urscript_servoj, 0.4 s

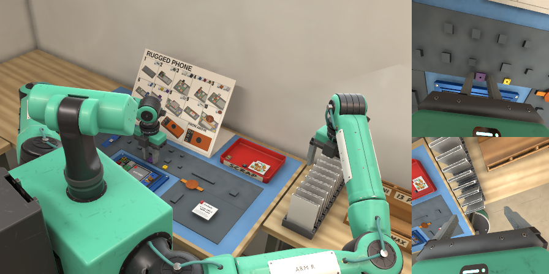R joints 90 37 -65 85 -93 115 -133, 648 -246 237, 0 0 -100, 0 -100 0, 110. L joints 73 67 -80 118 82 -89 61, 491 341 15, 0 0 -100, 18 -98 -1, 31. Torso joints 530. Base. Camera -246 -593 996, 59 54 -60, 70 -72 5
servoj([1.5639, 0.6498, -1.1264, 1.4798, -1.6214, 2.0077, -2.3244]) # right
rq_move(0) # right
servoj([1.2766, 1.1735, -1.3911, 2.0587, 1.4254, -1.5469, 1.0595]) # left
rq_move(183) # left
set_torso([0.530])
set_base([0.000, 0.000, 0.0000])

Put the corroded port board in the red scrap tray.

servoj([1.2821, 1.1736, -1.3866, 2.0599, 1.4318, -1.5544, 1.0601]) # left
rq_move(171) # left
